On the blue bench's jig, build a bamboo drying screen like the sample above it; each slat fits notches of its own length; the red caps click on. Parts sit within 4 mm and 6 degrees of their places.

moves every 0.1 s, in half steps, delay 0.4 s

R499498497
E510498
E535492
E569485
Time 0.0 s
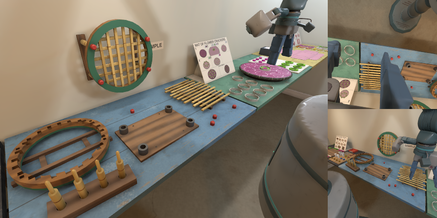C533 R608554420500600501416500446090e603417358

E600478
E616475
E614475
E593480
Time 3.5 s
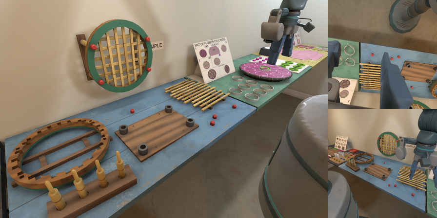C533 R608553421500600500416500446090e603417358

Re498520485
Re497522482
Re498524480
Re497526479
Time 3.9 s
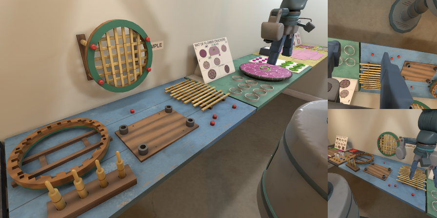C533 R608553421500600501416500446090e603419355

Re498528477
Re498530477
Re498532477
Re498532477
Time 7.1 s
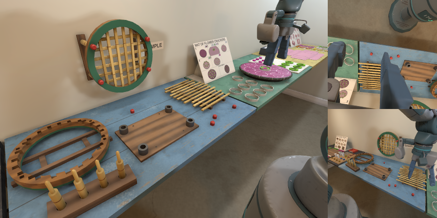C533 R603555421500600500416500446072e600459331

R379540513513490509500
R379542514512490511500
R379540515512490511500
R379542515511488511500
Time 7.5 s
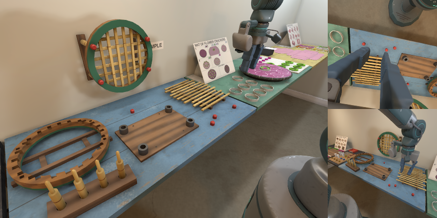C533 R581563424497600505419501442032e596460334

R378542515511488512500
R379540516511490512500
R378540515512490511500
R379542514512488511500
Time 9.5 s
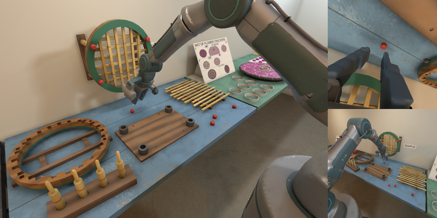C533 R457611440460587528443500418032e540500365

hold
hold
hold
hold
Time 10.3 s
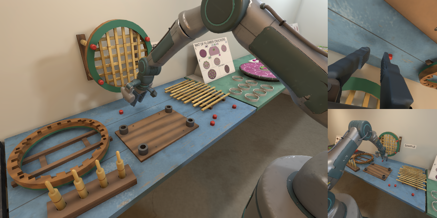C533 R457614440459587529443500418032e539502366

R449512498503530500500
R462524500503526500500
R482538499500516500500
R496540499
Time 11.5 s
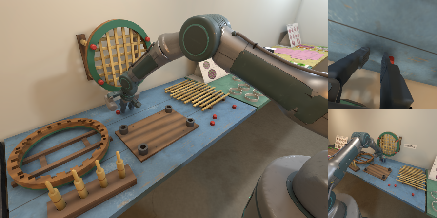C533 R442626441468587538424500435032e526519366

hold
hold
hold
hold
hold
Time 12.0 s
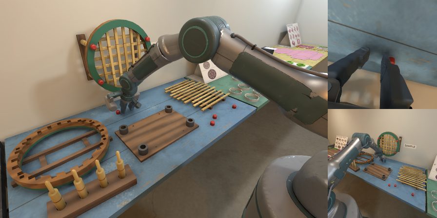C533 R442627442468587538424500435030e526520366

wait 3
R504494498
hold
R506494500
hold
hold
R501498498500500500520
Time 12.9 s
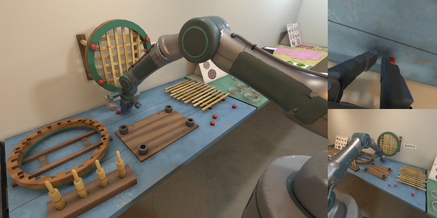C533 R442627442468587538424500435012e526520366

hold
hold
hold
hold
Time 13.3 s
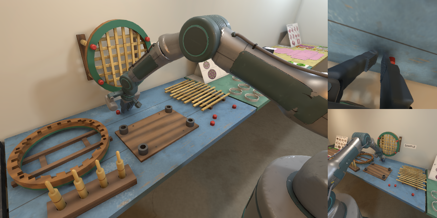C533 R443626442468587538424500435012e526520366

R501494498
R498490496
R500480494
R503468497
R508452496
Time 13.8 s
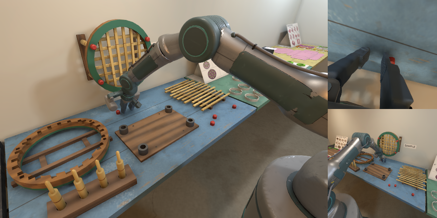C533 R442626442468587538424500435032e526520366

R514440493
R522438487
R531446482
R530468483
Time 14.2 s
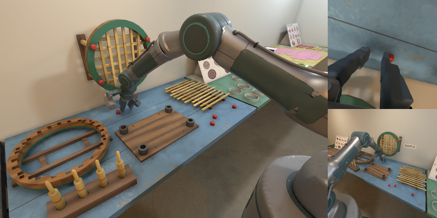C533 R442623441468587538424500435032e527518365

R522494487
R512514492
R505518497
R503512500
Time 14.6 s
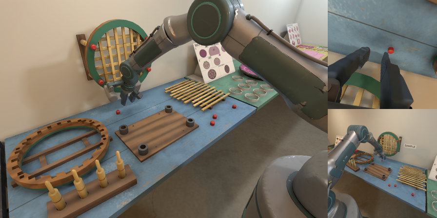C533 R446611439468587538424500435032e531507362

hold
hold
R516498500
R531502503
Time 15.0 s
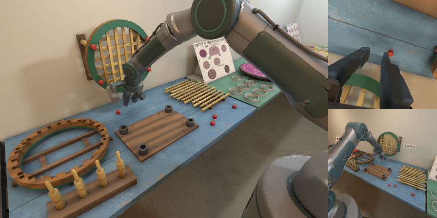C533 R449613437468587538424500435032e532505362

R556500511502496504500
R572498517503492505500
R568494516505488507500
R552492514506486505500
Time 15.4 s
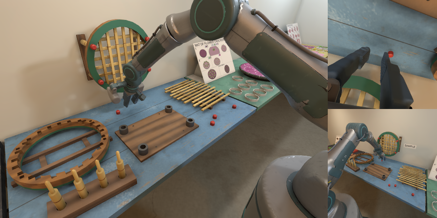C533 R449613437468587538424500435032e532505362

R543492515506484505500
R528496517506486506500
R508500517506488506500
R474508510507484507500
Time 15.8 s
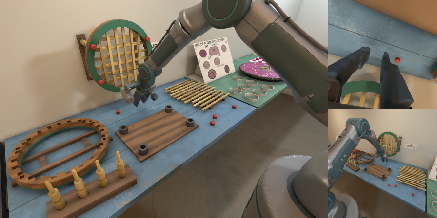C533 R461614440464585538426500432032e540499364

R448512501509478511500
R428514491509474514500
R420512487509474516500
R414508481508472516500
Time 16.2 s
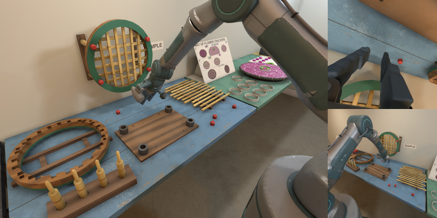C533 R468613444456582538435500424032e544497367

R410504471509470518500
R416498466509474516500
R437492466505482511500
R460494471
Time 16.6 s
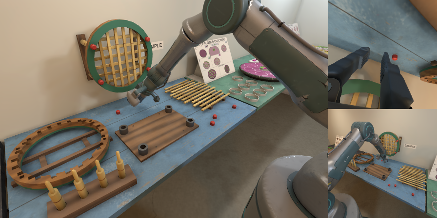C533 R454617444443575534449500414032e540505370

R484514485501496504500
R497532497
R494530506
R486518509
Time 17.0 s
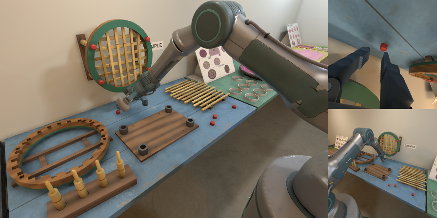C533 R437618437431568526465500406032e534512370

R488512507
R493506505
hold
R502498499500500500480
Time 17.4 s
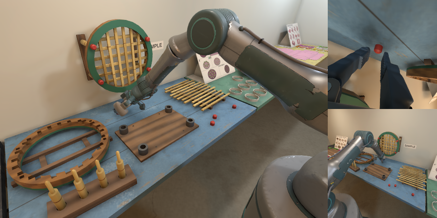C533 R433623436430567525466500406032e532517370

R504498499
hold
hold
hold
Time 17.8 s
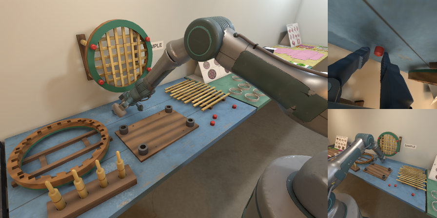C533 R431625438430567525466500406032e530521371

hold
hold
hold
R504484499
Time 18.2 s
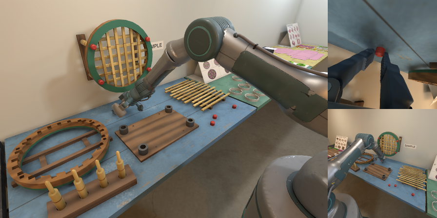C533 R431625438430567525467500406021e530521371

R508470497
R523462492
R544462486
R573460484500498500500
R599458481498494501500
R614464481498490501500
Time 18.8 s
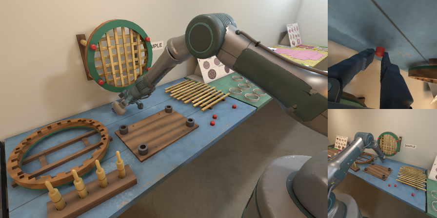C533 R432621438430567525466500406021e531519371

R621472481500490500500
R623480483500490500500
R625484485498488499500
R625490487498488499500
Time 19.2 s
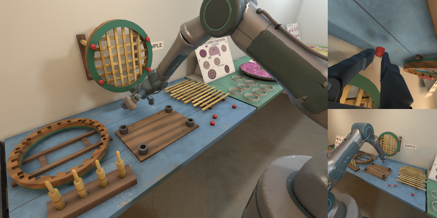C533 R448613434429566523469500405021e539505369

R625494487500488500500
R625496488500490500500
R625498489500490498500
R626502489498488498500
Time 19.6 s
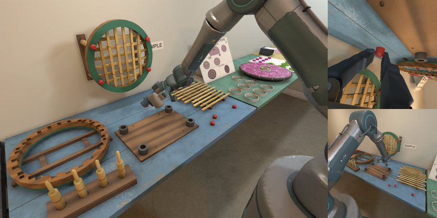C533 R474609432427566518476500403021e554493370

R624506489498488500500
R624510490500488500500
R624514492500488498500
R622520493500490498500
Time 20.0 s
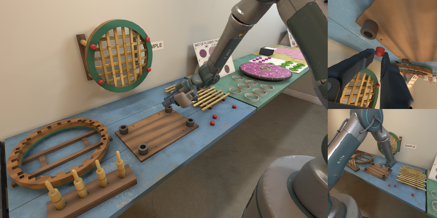C533 R498609430426566514482500402021e569487373

R618526492498492498500
R598534492498494498500
R572538494500496498500
R538538495
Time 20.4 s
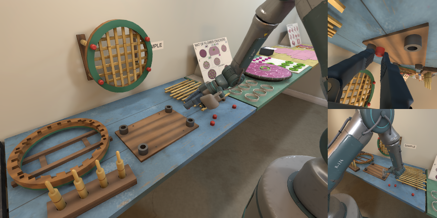C533 R528611429425566506492500400021e584486376

R514534497
R502528498
R500520498
R502510496
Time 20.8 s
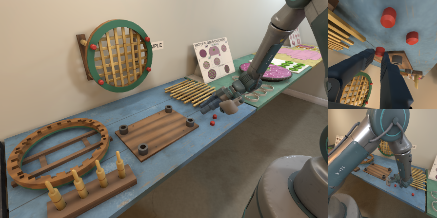C533 R545618428425566503495500400021e596490382

R500502498
R500498498
hold
hold
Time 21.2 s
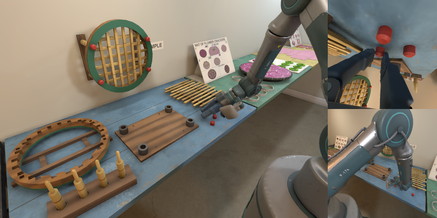C533 R547624428426567503495500400021e597495385

hold
R498498498
R496498496
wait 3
R500498498500500500510
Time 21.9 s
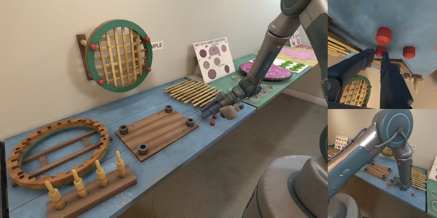C533 R547625428426567503495500400021e597495386

R500498498500500500509
hold
hold
R500494496
R500492494
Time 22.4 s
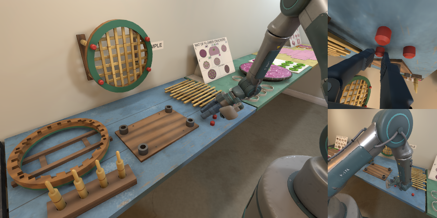C533 R547625427426567503495500400021e597495386

R500484494
R500472496
R493454490
R483438479500498498500
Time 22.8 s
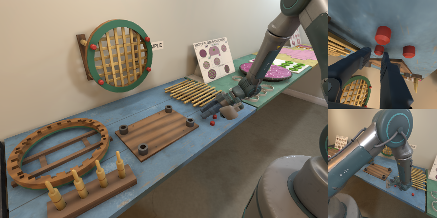C533 R547625427426567503495500400030e597495386

R463430458500494494500
R446432437499490488500
R432438423501486482500
R428444416501482476500
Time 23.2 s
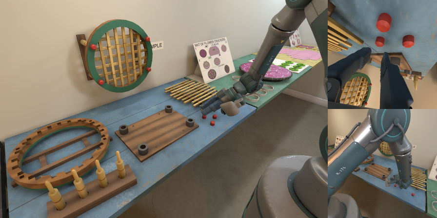C533 R546617426426567503495500400030e597491382

R427450413500480474505
R428454415501480474500
R426458414502480476500
R425460413505480476500
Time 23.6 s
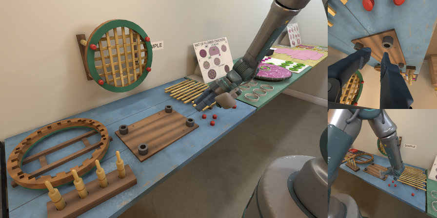C533 R536605415432573499502500400030e589477367

R426464412506480475500
R425464412505480474500
R426466413505480477500
R426470414506480477500
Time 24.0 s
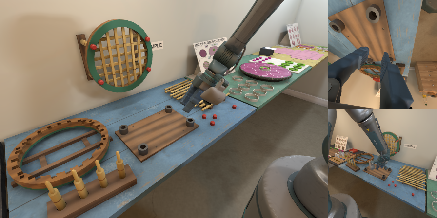C533 R520595396448585492516500401035e579467347

R426470414507480477500
R425472414508482477500
R425474414509482478500
R424478414510480478500
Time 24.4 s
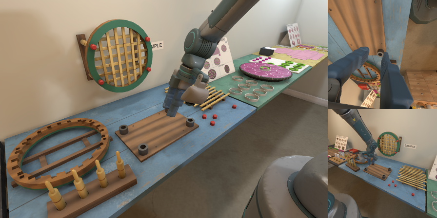C533 R501587375468594490532501405035e573463333

R423482415510482480500
R425486415509484482500
R432494425507488488500
R446506439503494495500
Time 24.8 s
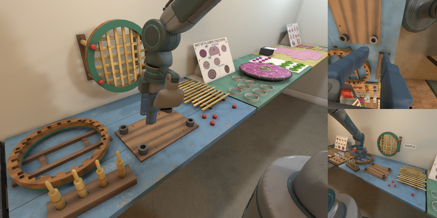C533 R484582356487599494546501411035e564464325

R466516460501498498500
R486520481
R499516494
R503508499
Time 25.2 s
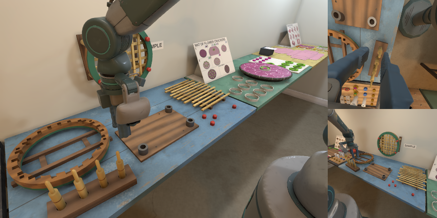C533 R468580339500600500555500416035e551469319

hold
hold
hold
hold
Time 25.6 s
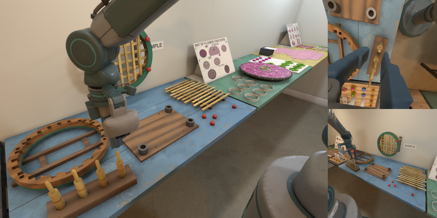C533 R465584335500600500555500417035e545471317

hold
R506496502
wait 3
R502508497
R502520497
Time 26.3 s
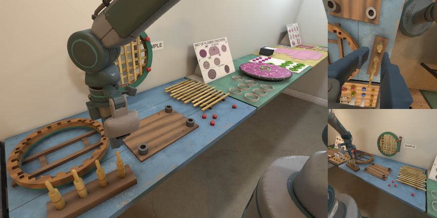C533 R465585335500600500555500416035e545471317

R503540495
R503558495
R505574496
R504576498
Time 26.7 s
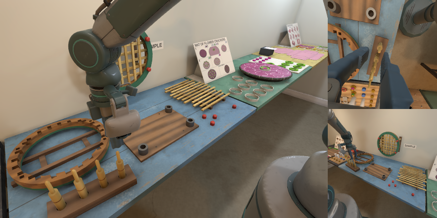C533 R465585335500600500555500416035e545472317

R504570498
R504558498
R502542501
R500528504
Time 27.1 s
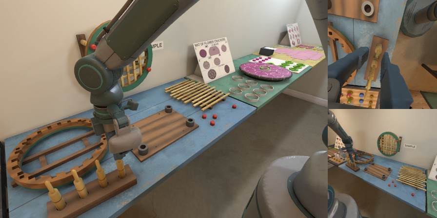C533 R465595334500600500555500416035e540475318

R501514503
hold
hold
R503496499500500500475
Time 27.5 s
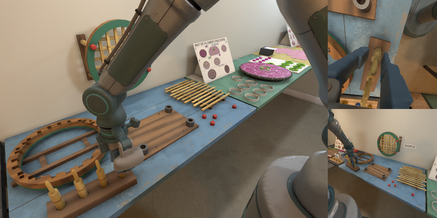C533 R466611334500600500555500416035e533481320

R503498499
hold
hold
hold
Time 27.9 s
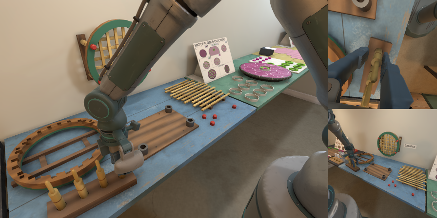C533 R465613334500600500555500416035e532482320

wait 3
R503484499
R503468499
R503456502
R506450509
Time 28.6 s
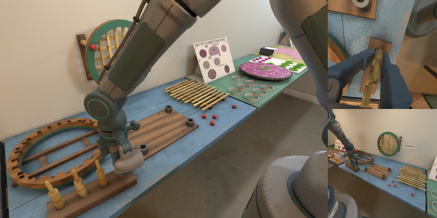C533 R465613334500600500555500416020e532482320

R514450533
R526454562
R538460592
R546466609500500500500
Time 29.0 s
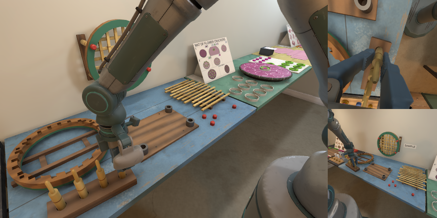C533 R465608335500600500555500416020e535479320

R548474617
R550478618
R549482620
R550484621
